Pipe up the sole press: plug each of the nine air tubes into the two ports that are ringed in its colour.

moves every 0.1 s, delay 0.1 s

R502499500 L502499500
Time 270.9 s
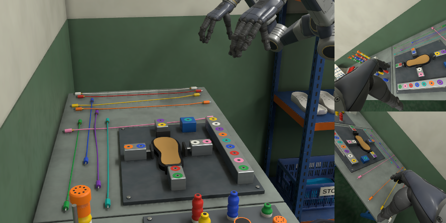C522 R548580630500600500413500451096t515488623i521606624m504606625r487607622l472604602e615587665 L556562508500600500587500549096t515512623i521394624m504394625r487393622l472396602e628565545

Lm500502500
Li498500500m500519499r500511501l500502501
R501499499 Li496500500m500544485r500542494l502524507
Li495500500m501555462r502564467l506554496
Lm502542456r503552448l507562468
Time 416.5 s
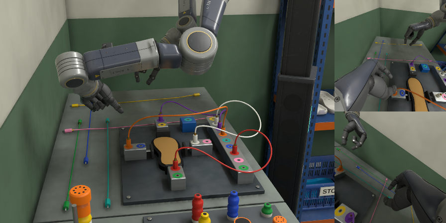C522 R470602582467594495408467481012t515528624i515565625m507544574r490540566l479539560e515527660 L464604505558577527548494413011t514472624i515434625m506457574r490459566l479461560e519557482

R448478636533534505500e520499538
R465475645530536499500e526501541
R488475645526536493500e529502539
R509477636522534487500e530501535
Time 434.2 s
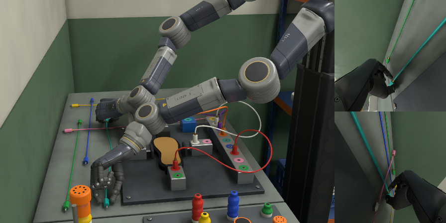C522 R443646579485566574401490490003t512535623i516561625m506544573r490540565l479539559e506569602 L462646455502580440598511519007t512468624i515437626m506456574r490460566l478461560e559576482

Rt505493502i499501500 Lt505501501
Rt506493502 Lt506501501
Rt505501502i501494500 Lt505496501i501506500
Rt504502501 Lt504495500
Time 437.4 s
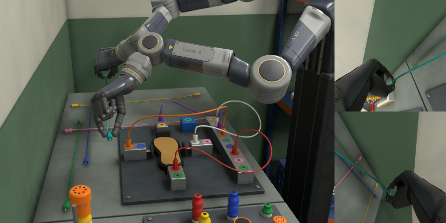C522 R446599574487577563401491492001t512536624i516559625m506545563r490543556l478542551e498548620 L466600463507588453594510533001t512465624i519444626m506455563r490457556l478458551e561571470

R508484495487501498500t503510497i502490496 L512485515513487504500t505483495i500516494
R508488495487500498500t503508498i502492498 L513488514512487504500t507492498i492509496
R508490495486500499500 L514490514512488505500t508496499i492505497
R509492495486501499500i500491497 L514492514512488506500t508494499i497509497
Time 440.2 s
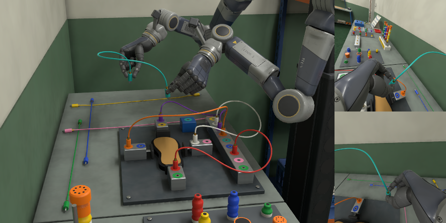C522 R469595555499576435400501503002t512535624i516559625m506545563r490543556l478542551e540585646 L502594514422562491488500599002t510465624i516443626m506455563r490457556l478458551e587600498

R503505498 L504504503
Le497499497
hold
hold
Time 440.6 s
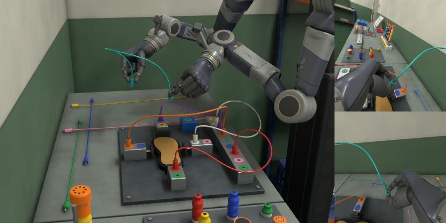C522 R470598554499574433400501503002t512535624i516559625m506545563r490543556l478542551e545588644 L504596516420559489486500599002t510465624i516443626m506455563r490457556l478458551e588600499

hold
hold
R502499500
hold
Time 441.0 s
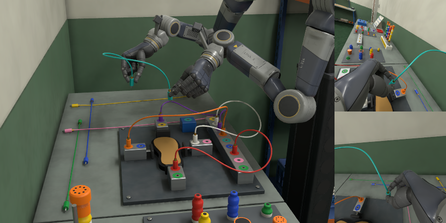C522 R470597554499574433400501503002t512535624i516559625m506545563r490543556l478542551e545588644 L504596516420559489486500599002t510465624i516443626m506455563r490457556l478458551e588600499

R502499499
hold
hold
hold
hold
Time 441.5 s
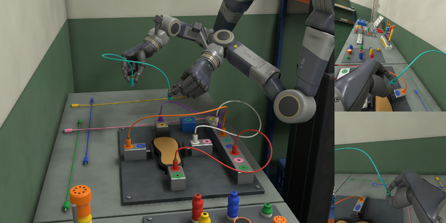C522 R470597554499574433400501503002t512535624i516559625m506545563r490543556l478542551e545588644 L504596516420559489486500599002t510465624i516443626m506455563r490457556l478458551e588600499

B493502500
B481505500
B467508501
B455511501
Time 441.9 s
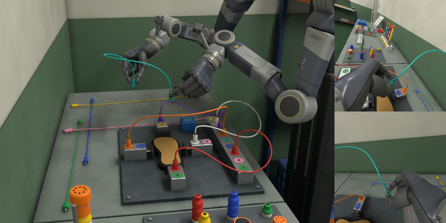C522 R474598554499574433400502503002t512535624i516559625m506545563r490543556l478542551e553588646 L507596517421560489486500599002t510465624i516443626m506455563r490457556l478458551e596600500

B446513501
Rt503509498 B443514502
B444514502
B449513501
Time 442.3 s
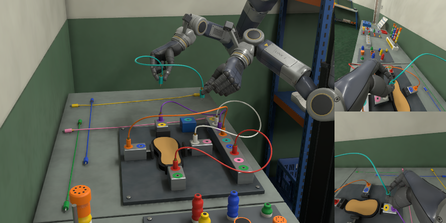C522 R497597558499574433400501502002t512535624i516559625m506545563r490543556l478542551e571588649 L531595520420559488486500599002t510465624i516443626m506455563r490457556l478458551e615600503

L497501498500499500500 B458511501
B470508501
B484504500
hold
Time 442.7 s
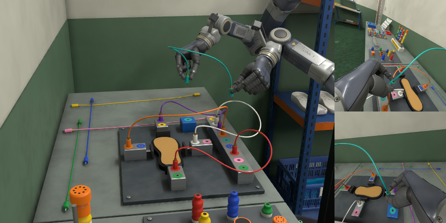C522 R517597560499574433400501502002t513535624i516559625m506545563r490543556l478542551e590588651 L550595523420559487485500599002t510465624i516443626m506455563r490457556l478458551e634600506

hold
hold
hold
hold
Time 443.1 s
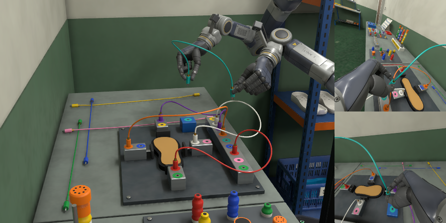C522 R516598561499574433400501502002t513535624i516559625m506545563r490543556l478542551e591588652 L549596523421559488485500599002t510465624i516443626m506455563r490457556l478458551e635600506

hold
Rt501510497i501492498
hold
hold
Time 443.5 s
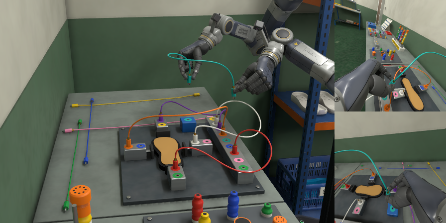C522 R517597561499574433400501502002t513535624i516559625m506545563r490543556l478542551e591588652 L551596523420559488485500599002t510465624i516443626m506455563r490457556l478458551e635600506

hold
hold
hold
hold
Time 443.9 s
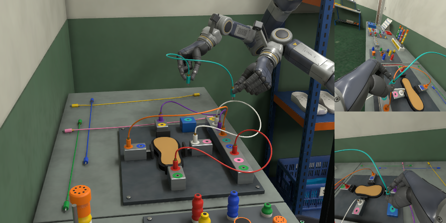C522 R517597561499574433400501502001t512536624i515560626m506545563r490543556l478542551e591588652 L550596523420559487485500599002t510465624i516443626m506455563r490457556l478458551e635600506

hold
hold
hold
hold
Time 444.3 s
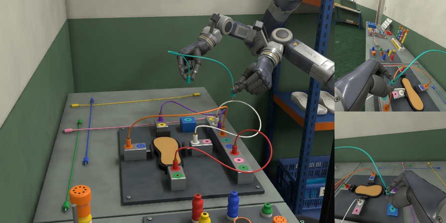C522 R517597561499574433400501502001t512536624i515560626m506545563r490543556l478542551e591588652 L550596523420559488485500599002t510465624i516443626m506455563r490457556l478458551e635600506

R502519500502500500500 L503521499504500502500
R502539499503500499500 L504542499508500503500
R502546499502500499500e516509493 L504549499507500502500t501490497i502511496
R502546499t502510496i502489496e514507495 L503546499504500501500t500488496i502513495
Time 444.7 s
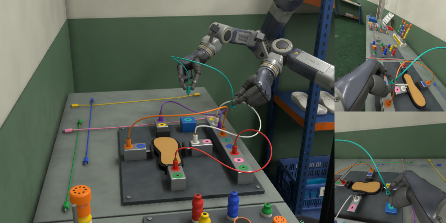C522 R517609560500576435400502502001t512536624i515560626m506545563r490543556l478542551e594591650 L551608523419558492485493599002t510465624i516443626m506455563r490457556l478458551e642602507

R501545500501500500500t502509497 L502541499t500486495i503515494
R501538500i502491497 L502535500501500500500t501488496i502512495
R501522500 L502524500t504490497i502509496
L501514499t506492498i501508497
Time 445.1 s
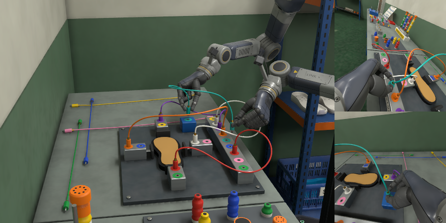C522 R517627561500577436400502502001t512536624i516559625m506545563r490543556l478542551e600593648 L551625523419558493485490598000t506465623i517445625m506455563r490457556l478458551e650604509

L497506496
L494501494
L492499493i501508497
L493499493
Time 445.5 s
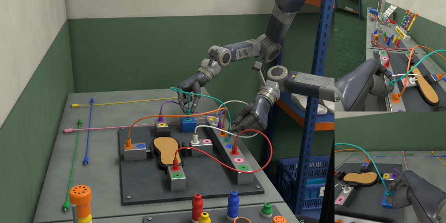C522 R517627561500577436400502502001t512536624i517559626m506545563r490543556l478542551e601594647 L549627521419558493485490598001t508465624i517444625m506455563r490457556l478458551e650604509

R502499500 L496499495
R502499500 Lt508491498
hold
hold
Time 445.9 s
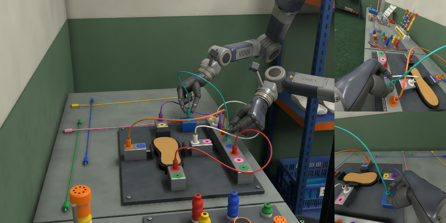C522 R517627561500577436400502502001t512536624i517559626m506545563r490543556l478542551e601594647 L547627520419558493485490598002t510466624i517444625m506455563r490457556l478458551e649603509

hold
hold
hold
hold
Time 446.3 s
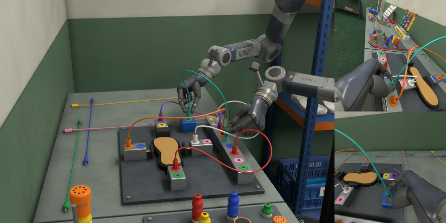C522 R517627561500577436400502502001t512536624i517559626m506545563r490543556l478542551e601594647 L547627520419558493485490598002t513466624i517444625m506455563r490457556l478458551e649603509

hold
hold
hold
hold
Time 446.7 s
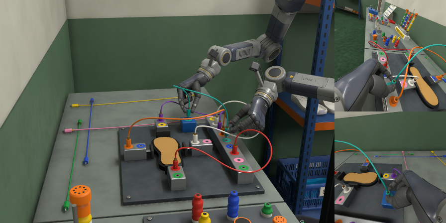C522 R517627561500577436400502502001t512536624i517559626m506545563r490543556l478542551e601594647 L547627520419558493485490598002t513466624i517444625m506455563r490457556l478458551e649603509

hold
hold
hold
R500501500500500499500
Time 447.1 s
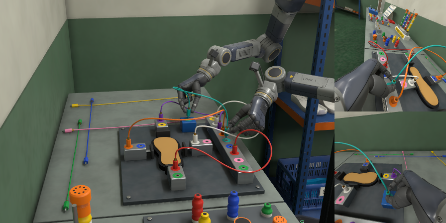C522 R517627561500577436400502502001t512536624i517559626m506545563r490543556l478542551e601594647 L547627520419558493485490598002t513466624i517444625m506455563r490457556l478458551e649603509

R500502501500500498500
R500502501t503509498
R501501500
R502501499
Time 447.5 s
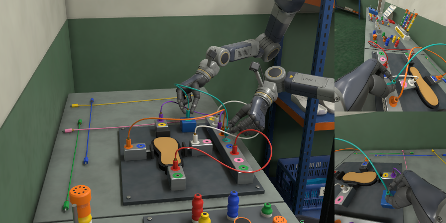C522 R517628561502577436400504502002t513536624i517559626m506545563r490543556l478542551e600593648 L547627520419558493485490598002t513466624i517444625m506455563r490457556l478458551e649603509

R502502499
R502503500
hold
R501501500
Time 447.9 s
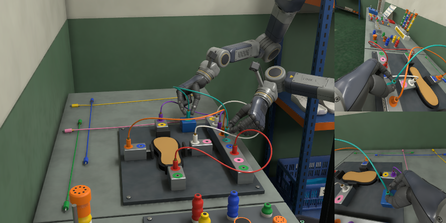C522 R517629561502577436400504502002t513535624i517559626m506545563r490543556l478542551e600594647 L547627520419558493485490598002t513466624i517444625m506455563r490457556l478458551e649603509

hold
Rt502510496
Rt502512496i501489497
Rt502514495i501487496
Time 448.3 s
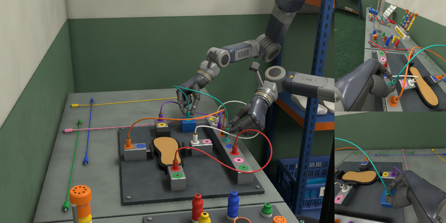C522 R517629561502577436400504502001t514536624i516560626m506545563r490543556l478542551e600594647 L547627520419558493485490598002t513466624i517444625m506455563r490457556l478458551e649603509

Rt501509497i500491497
Rt501510497i501489496
Rt502512496i502487496
Rt503516494i503484494
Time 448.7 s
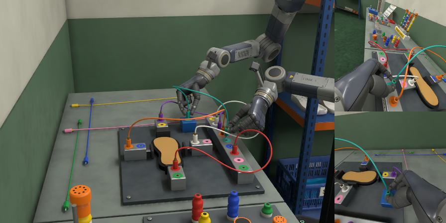C522 R517629561502577436400504502001t513536624i516559626m506545563r490543556l478542551e600594647 L547627520419558493485490598002t513466624i517444625m506455563r490457556l478458551e649603509

R502502500501500500500t503520493i503481493
R502503500t503522492i504478491
R502504500
R502505500
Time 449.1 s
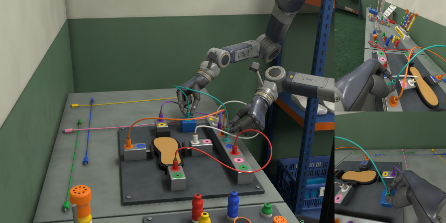C522 R517630561502577436400504502000t513537624i519559626m506545563r490543556l478542551e600594647 L547627520419558493485490598002t513466624i517444625m506455563r490457556l478458551e649603509

R501505500
R501506499
hold
Rt504520492
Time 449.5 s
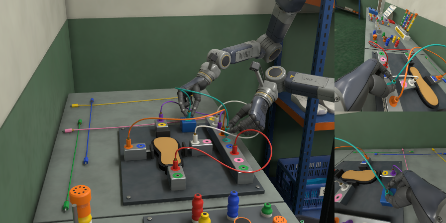C522 R518631561501577436400504502000t513538623i523558626m506545563r490543556l478542551e601594647 L548627520419558493485490598002t513466624i517444625m506455563r490457556l478458551e649603509

hold
hold
Rt505520492 L500502500498500499500
L500503499496500497500
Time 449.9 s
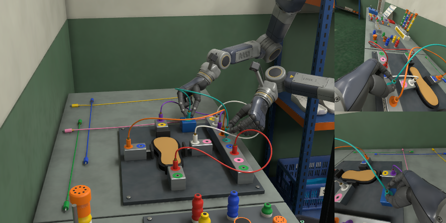C522 R518631561501577436400504502000t513538623i523558626m506545563r490543556l478542551e601594647 L548627520419558493485491598002t513466624i517444625m506455563r490457556l478458551e649603509

L501503499
Rt506520492i497478490 L501502500499500499500
L501502500
L501503500
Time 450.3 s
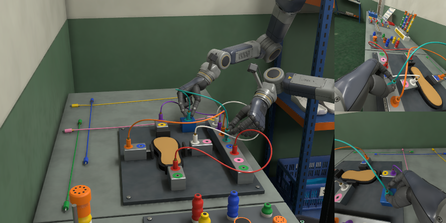C522 R518631561501577436400504502000t514537623i520559626m506545563r490543556l478542551e601594647 L548629520420560491484495599002t513466624i517444625m506455563r490457556l478458551e647603508

Rt507521492i501479491 L501503500
R502504500 L502503500
hold
Lt502488497i501511497
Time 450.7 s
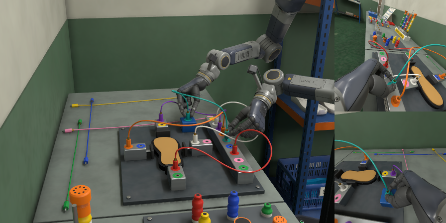C522 R517631561501577436400503502000t515537624i516559625m506545563r490543556l478542551e601594647 L548630519420560491484495599002t515466624i517444625m506455563r490457556l478458551e648603508

L501501500t501486496i501512496
Lt502484495i502514495
Rt504522491 Lt502482494i503517493
Lt502480493i503519492
